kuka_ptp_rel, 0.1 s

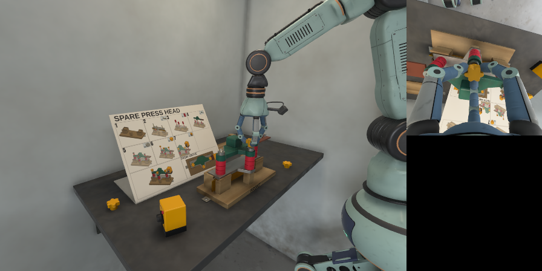R joints -12 -1 115 -3 55 -41, 360 74 179, 0 -1 -100, 57 82 0, 27, tips 0 -21 146, 18 11 146, -20 11 146. Torso joints 188. Base. Camera 210 729 391, 44 -85 -29, -89 -46 1

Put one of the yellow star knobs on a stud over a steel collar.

PTP_REL {A1 -0.12, A2 0.08, A3 -0.18, A4 -0.11, A5 0.13, A6 11.26}
GRIP(12.1)
